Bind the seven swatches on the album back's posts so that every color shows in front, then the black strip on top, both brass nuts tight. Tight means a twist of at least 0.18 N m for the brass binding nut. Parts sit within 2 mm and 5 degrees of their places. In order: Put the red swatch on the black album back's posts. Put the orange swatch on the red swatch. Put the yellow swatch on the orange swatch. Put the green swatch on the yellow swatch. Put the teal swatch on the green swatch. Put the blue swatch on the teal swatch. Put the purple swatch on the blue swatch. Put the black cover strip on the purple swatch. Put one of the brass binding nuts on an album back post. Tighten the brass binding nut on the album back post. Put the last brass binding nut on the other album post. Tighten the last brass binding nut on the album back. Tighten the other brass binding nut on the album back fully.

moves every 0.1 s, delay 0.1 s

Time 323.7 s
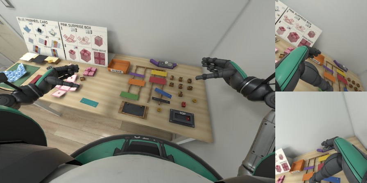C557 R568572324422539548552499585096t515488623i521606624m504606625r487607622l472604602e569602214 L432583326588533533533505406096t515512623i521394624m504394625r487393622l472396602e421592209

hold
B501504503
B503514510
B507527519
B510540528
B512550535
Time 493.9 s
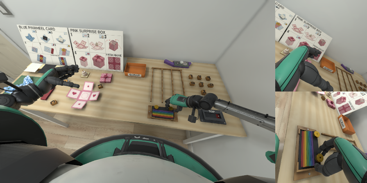C557 R553643310501600500417501556029t516525624i524569626m506570626r490541560l479540554e623559239 L432583325588533533533505406096t515512623i521394624m504394625r487393622l472396602e421592209

R499499500499454501500r500500502l500500502
R499499500499450501500r500500502
R499499501499445501500r500500502l500500502
R500500501499441500500i499500500
R499500501499439499500r500500502l500500502e470509544
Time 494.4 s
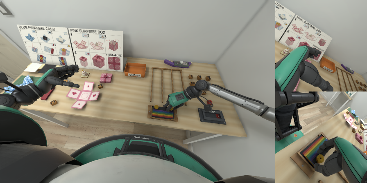C557 R553643310499600500404500473029t516525624i524569626m506570625r490541564l479539557e617564252 L432583326588533533533505406096t515512623i521394624m504394625r487393622l472396602e420592209

R499500500499439499500l500500502
R500499501500439499500r500499501e468499542
R500500501500439499500r500499501
R500499501500439498500e471494533
R500500501500439498500
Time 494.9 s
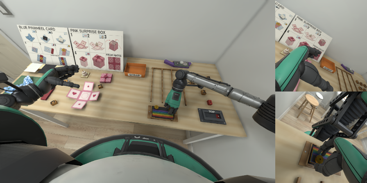C557 R553643310498600500477500403029t516525624i523569626m506570625r491540566l478539559e602566272 L432583326588533533533504406096t515512623i521394624m504394625r487393622l472396602e421592209

R500499502500438498500
R499499502500445498500e484485521
R499499501500467498500
hold
hold
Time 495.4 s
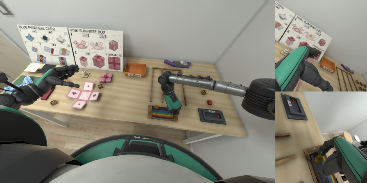C557 R553643311500600500557500418029t516525624i523569626m506570625r491540566l478539559e593561282 L432583325588533533533504406096t515512623i521394624m504394625r487393622l472396602e421592209

hold
hold
Rt499503500i500495499m500497500
Rt499504500i500494499m500496500
R501499500t500504500i500495500m500496500
Rt500501500i501500500m500499500
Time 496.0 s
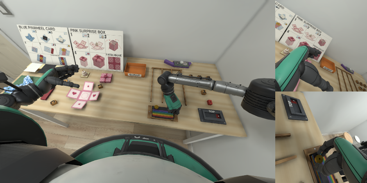C557 R553643311500600500557500418024t515527624i523565625m506567625r491540566l478539559e593561283 L432583325588533533533505406096t515512623i521394624m504394625r487393622l472396602e421592209

Rt501513496i499495498m500495498r500500498l500500499
R500500500t502518494i499493497m500493497r500500497l501500497
Rt501513496i499495499m500495498
Rt501514496i499494499m500494498r500500497l501501497
R500500500500507500500t502517495i499492498m499492497r499500497
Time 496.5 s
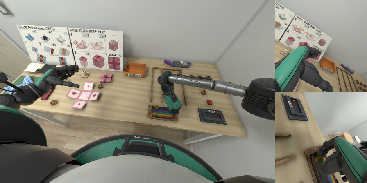C557 R553643311500600500557500418019t515530624i524563624m506565624r491540563l479539557e593561282 L432583325588533533533504406096t515512623i521394624m504394625r487393622l472396602e421592209

R500500499501528500500t502518494l500500498
R501501499501549500500t502519494i499491497m500491497r500500497l500500498e512505489
R502502498500559501500l500500498
R502502498500561501500t502520494m500491497r500501497l500501498
R501502498500561501500e528503472
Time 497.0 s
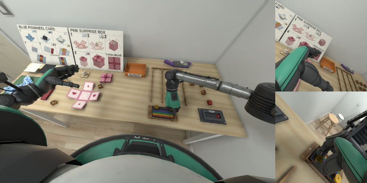C557 R553643311501600500503500400018t515530624i524562624m506565624r490540559l479540554e597562278 L432583325588533533533504406096t515512623i521394624m504394625r487393622l472396602e421592209

R501501498500561500500
R501501499501561500500t503519494i498493498r500501499l500501498
R501501499501561501500t503517494i498494498m500492497
R501501499501561501500t503516495r500501499e532490457
R501501499501560501500t503515496r499501499
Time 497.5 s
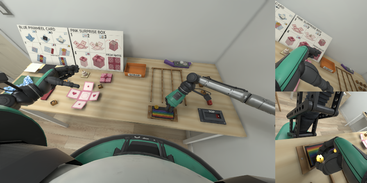C557 R553643311501600500414501450018t514531624i523562624m506565625r490541557l478542551e612563262 L432583326588533533533504406096t515512623i521394624m504394625r487393622l472396602e421592209

R501501499501555501500t502516495r499501499
R501501499501550500500i499492498
R501501499501545500500r500501500
R500501499501541500500e507498477
R500501499501538501500e502510474
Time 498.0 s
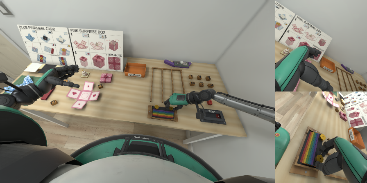C557 R553643310501600499408501540018t515531624i523563625m506565625r490543556l478542551e623557245 L432583326588533533533505406096t515512623i521394624m504394625r487393622l472396602e421592209

R499501499501539500500e497521470
R500501499501541500500e492527471
R500501499501543499500t502515495i499493498
R500501500501548499500
R500501500501555499500t503514496
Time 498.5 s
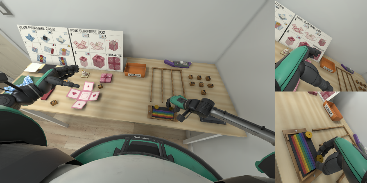C557 R552643310499600499456500590018t514531624i524563625m506565625r490543556l478542551e620566232 L432583326588533533533504406096t515512623i521394624m504394625r487393622l472396602e421592209

R500501500501560500500
R500500500501562499500
R500500501500562499500e441551506
R499500501500562499500
R499500500500547499500
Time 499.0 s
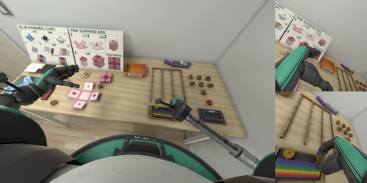C557 R552643311498600500554501584018t516530624i524563625m506565624r490543556l478542551e600590228 L432583326588533533533505406096t515512623i521394624m504394625r487393622l472396602e421592209

R499500499500523498500t501515496m499493498
hold
R500500499t500514496i499494498
Rt500512497i499495499m500494498
Rt500506498i500497499m500497499
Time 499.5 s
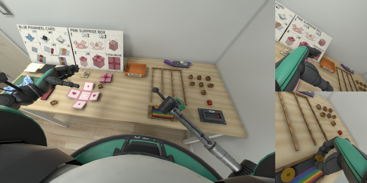C557 R552643311500600501584500555018t516530624i524563625m506564625r490543556l478542551e586598231 L432583325588533533533505406096t515512623i521394624m504394625r487393622l472396602e421592209

R500499499t500499500i500499500m501500500
R501499500500486500500i500501500m500501500
R501499500499463500500t500498500i499501500m500501500e542477492
R501499499499445500500t500498500i500502500m499502500
R501500499500439501500t499497500i500503500m500503500
R501500499500439501500i500503500m500502500
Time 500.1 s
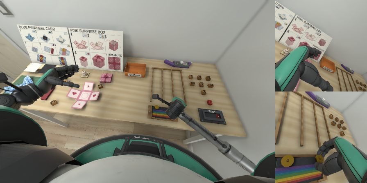C557 R552643311501600500553500585024t516527624i524565625m506566625r490543556l478542551e600590229 L432583326588533533533505406096t515512623i521394624m504394625r487393622l472396602e421592209

R500499499500439501500
R500498499499443501500t500499500r500500503l500499501
R501498500500451501500i500501500m500501500r500500504l501498505
R501498501500456502500r500499503l500499504
R501499501500459502500r500499502l500499502e511473523
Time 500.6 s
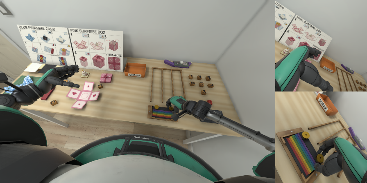C557 R552643310501600499457501590028t515525624i524568625m506569625r490543559l478540552e620567231 L432583326588533533533505406096t515512623i521394624m504394625r487393622l472396602e421592209

R502498502500461501500r500500502l500500502
R502498502500462501500r500500502
R500499501499459501500r500500502
R500499501499454501500r500500502l501500502
R499499501500450501500r500500502
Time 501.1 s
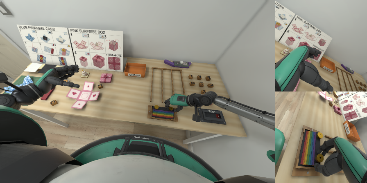C557 R553643310501600499409501541029t515525624i524569625m506569625r490542562l478540556e622560242 L432583326588533533533505406096t515512623i521394624m504394625r487393622l472396602e421592209

R499499501500445501500m501500500l500500502
R499499501499441500500r500499501
R499499501499439500500r500499501l500500501
R499499501499439499500e468506544
R499499501499439499500r500499501
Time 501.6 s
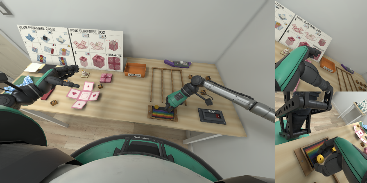C557 R553643310500600501415500447029t515525624i524569625m507570625r490542564l478540559e611567259 L432583326588533533533505406096t515512623i521394624m504394625r487393622l472396602e421592209

R499499502499439499500l501499501e469495540
R499500501499439499500r500499501
R500499502500439498500
R499499502500439498500e479492522
R498498502500445499500e485483522
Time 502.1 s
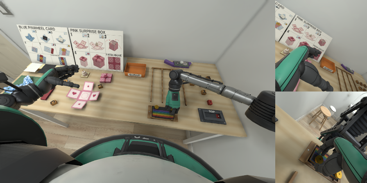C557 R553643310499600500506500400029t515525624i524569625m507570625r490540566l479539560e597566276 L432583325588533533533504406096t515512623i521394624m504394625r487393622l472396602e421592209

R499499501500465499500
hold
hold
hold
Rt500503500i500497500m500497500
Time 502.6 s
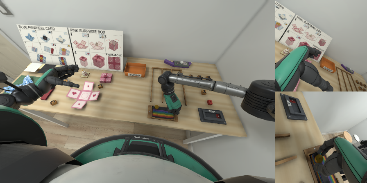C557 R553643311500600500555500416029t515525624i524569625m507570625r490540566l479539560e593561282 L432583325588533533533505406096t515512623i521394624m504394625r487393622l472396602e421592209

Rt500505500i500495500m500495500
R500499500m500495500
Rt500504499m499498499
Rt501514496i499494498m499494497r500500498l500501498
Rt502523492i498490496m499489495r500500497l501500497
